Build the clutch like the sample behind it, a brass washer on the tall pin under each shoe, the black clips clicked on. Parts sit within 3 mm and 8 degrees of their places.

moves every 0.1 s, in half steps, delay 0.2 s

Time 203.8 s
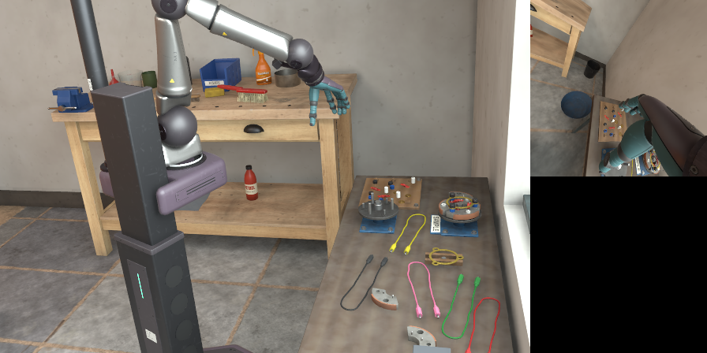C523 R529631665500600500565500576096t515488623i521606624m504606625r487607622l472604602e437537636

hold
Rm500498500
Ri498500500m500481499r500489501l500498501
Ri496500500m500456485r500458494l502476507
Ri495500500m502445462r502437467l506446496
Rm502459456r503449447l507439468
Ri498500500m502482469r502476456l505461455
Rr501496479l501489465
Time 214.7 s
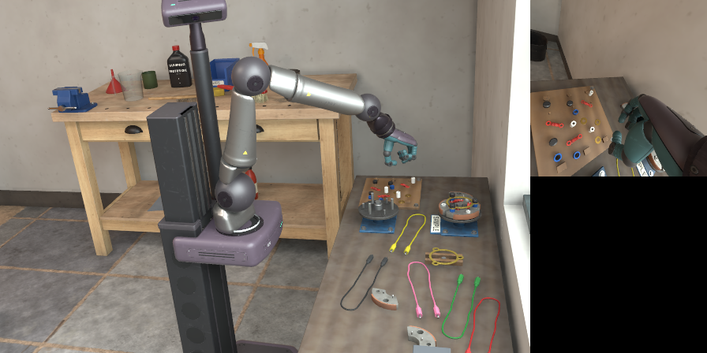C523 R582675663500600499593501538008t518531606i518563608m507543574r490540567l479539560e481587623

R496592512502514499500
R496560505500510500500
hold
hold
R496502498
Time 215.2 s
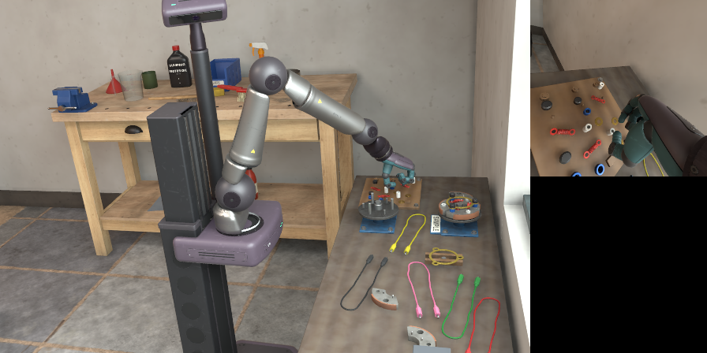C523 R582696669499600500597500526008t518530606i518563608m507543574r490540567l478539560e492590631

R497500500
hold
hold
hold
hold
R496498498
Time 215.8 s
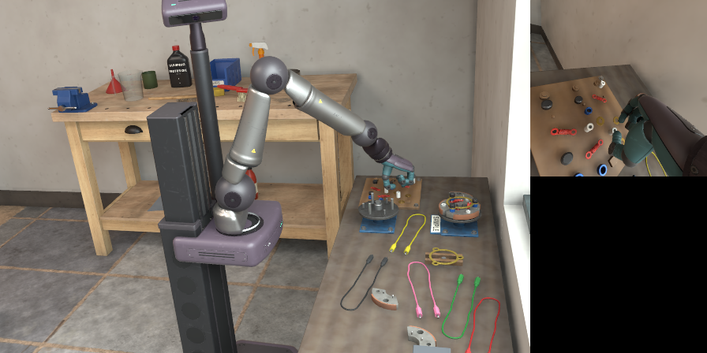C523 R582697669499600500597501525008t518530606i518563608m507543574r490540567l478539560e492590632

R495496496
hold
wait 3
R499514498500500497500
R500528497
R500534497
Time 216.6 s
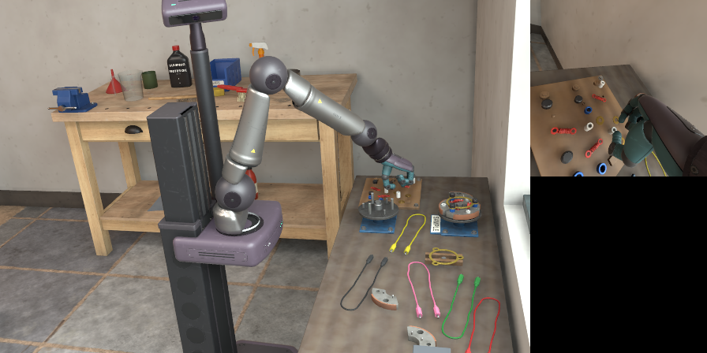C523 R582697668499600500597501525008t518530606i518563608m507543574r490540567l478539560e492590632

R498530497t500505500i501495500
R496520498
Ri501495500
Ri501495500
R499500498t500498499i500499499r500500499
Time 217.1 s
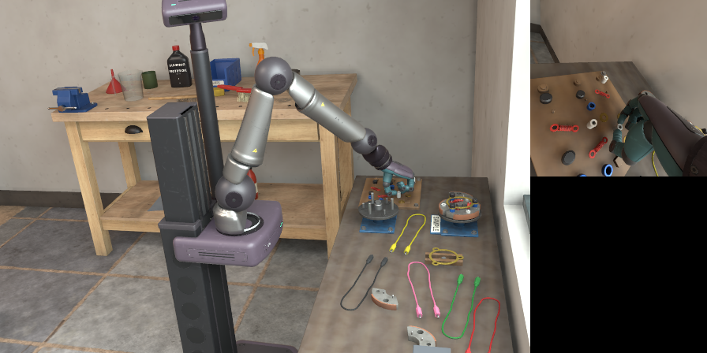C523 R582702668500600500597500525003t518534606i518560608m507543574r490540567l478539560e495591634

Rt500501499i500497498m500500498r500500497l501500498
Rt500502498m500500497
Rt500504499i500496499m500500497r500500497l501500497
Rt501504499m500500497r500500497l501500497
Ri501496499m500500497r500500497
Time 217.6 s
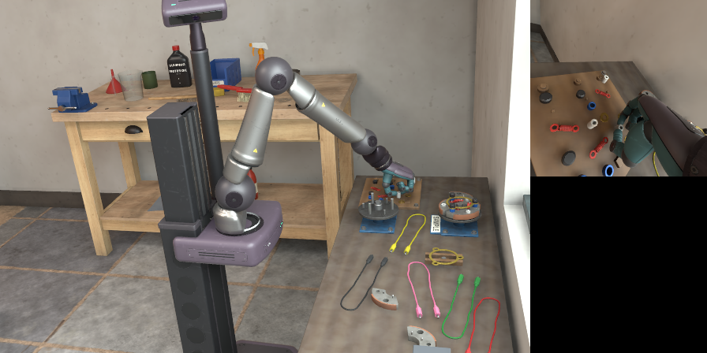C523 R582703668501600500597499525001t518534605i519557607m507543572r490540564l479539558e495591634

R496488498t501505498i501495498m500500497r500500497l500500498
R496476498m500500497r500500497l500500498
R497454495m500500497l500500498
R493434490t500503499i500497499m500500497r500501498l500501498
R484418474m500501498
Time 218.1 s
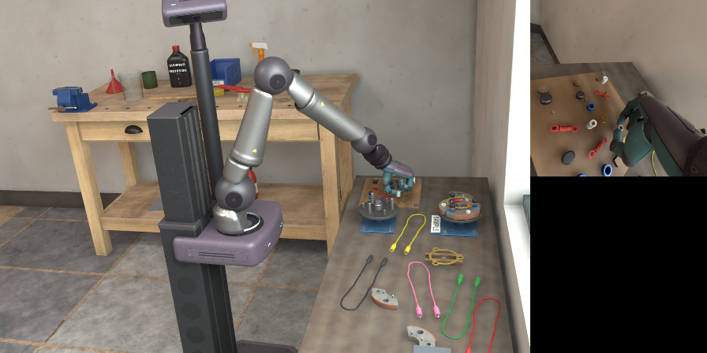C523 R582701668500600500597500525001t518534606i519557608m507543568r490540560l479539555e494591634

R473410455m500501500r499502500l500501500
R460424430
R449448411
R443476398i501496498
R442498397t500504499
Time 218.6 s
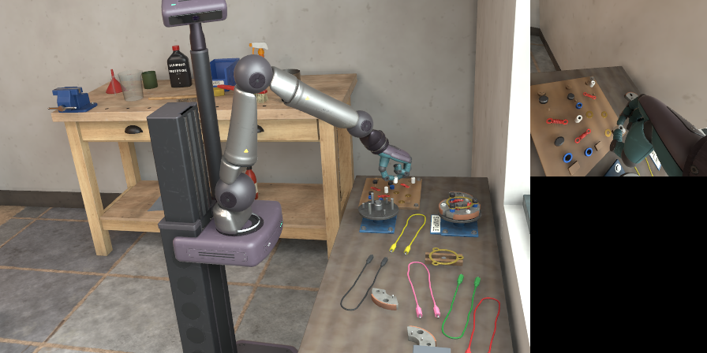C523 R578686660501600500597499525001t518534606i518557608m507544566r490542559l479541553e482587628

R452518411
R463530431m500500499r500501499l500500499
R477526457t501504498
hold
hold
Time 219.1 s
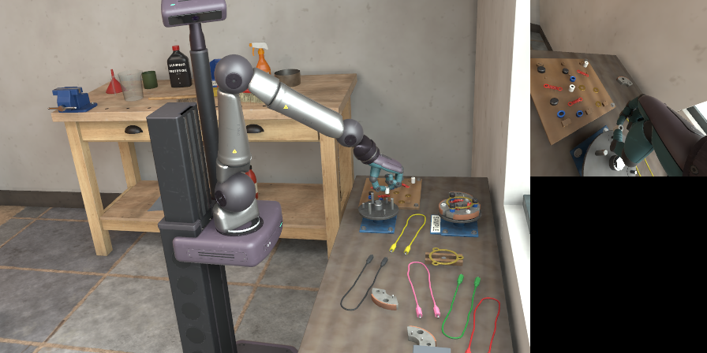C523 R569686644501600500597499525001t517534606i519557608m507544566r490542559l478541553e471585625

hold
Rt500503499
Rm500500501r500499501l501500501
hold
R499502498
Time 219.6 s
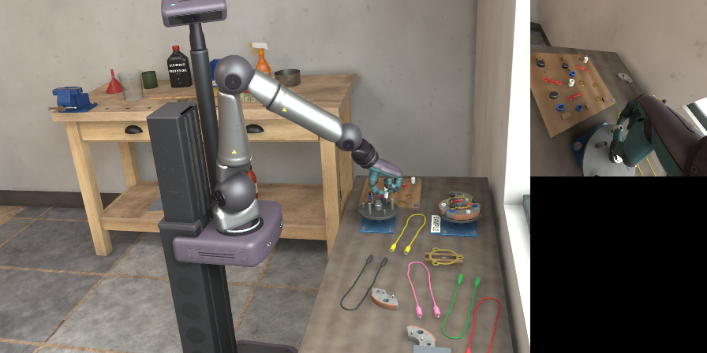C523 R568688641501600500597499525001t518534606i519557608m507544565r490542558l478541553e470585624

R500504497498500501500
R503506498
R503506498
R502508499
R499510498
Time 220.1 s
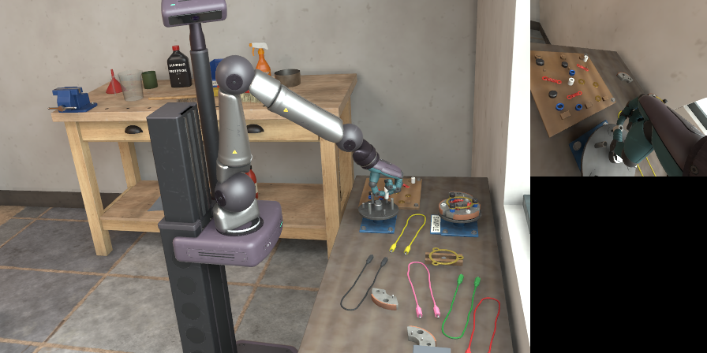C523 R569689641500600500597500525001t518534606i519557608m507544566r490542559l479540553e471586623

R497514500
R497518500i500497499m500500501
R497514500t500501500i500499500m500500501
R499510498t500499500i500501500m500500499
R499504498t500496500i500503499m500500499
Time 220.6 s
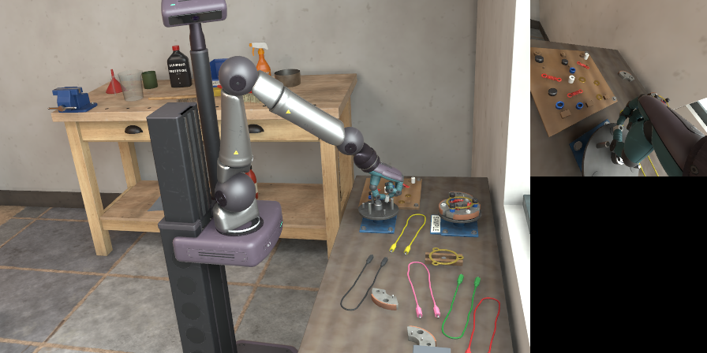C523 R569692641500600499597500525001t518534607i518557609m507544566r490542559l479540553e473586622

Rt500494501i500505499
hold
Rt500500499i499504500m500499503r500500502l500500502
Rt500502499m500500506l500500503
Rl500500503
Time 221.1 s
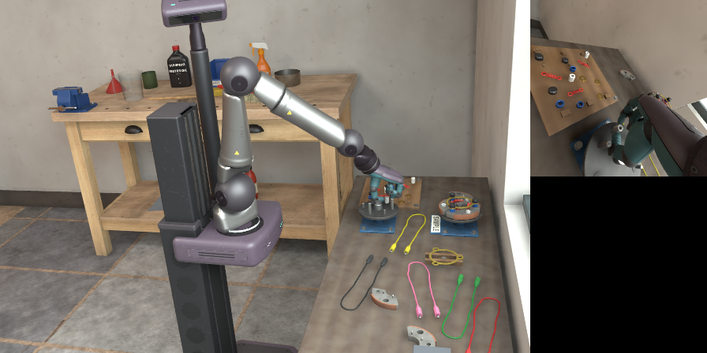C523 R569693641500600499597500525009t517529607i519561608m507544566r490542559l479540553e474586622

R497496500m499500505r500500502
R497488500l500500502
R497474500t500496500i500504500r500500502
R501450502m500500501r500500502
R506428508r500500502l500500501
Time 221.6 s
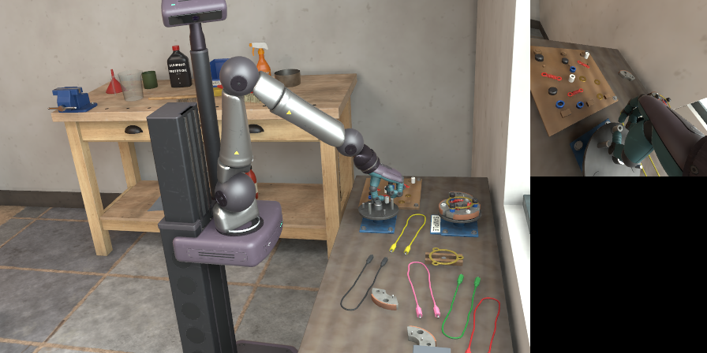C523 R569692641500600499597500525008t518530606i518564608m506543573r490542562l478540557e474586622

R521416529
R539418555r500499501l501499501
R559442580502500499500r500499501
R574470597
R578506604502500499500r500499501
